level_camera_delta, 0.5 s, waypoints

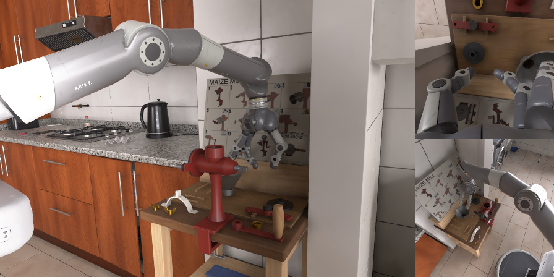R 169 246 906, 9 100 -5, -84 10 53, 39, tips 0 -32 176, 30 119 162, 0 30 178, -30 125 157. Base. Camera 389, -1 18 98, 100 4 0

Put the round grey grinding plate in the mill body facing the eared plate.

R537538469504501508501t500500500i500504497m500501500r500499500 B500500500
